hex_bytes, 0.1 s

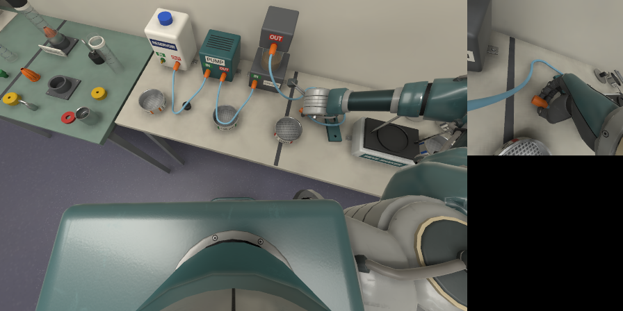R 300 622 394, -4 100 4, 73 0 68, 13, tips 15 30 124, 24 59 125, 6 58 125, -10 40 62, -21 39 56. Base. Camera 638, 0 95 31, 100 0 0

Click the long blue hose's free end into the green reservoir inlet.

80780179B800800800FFF8008008008008008008008008008017FF7EA7F88017EC800800800
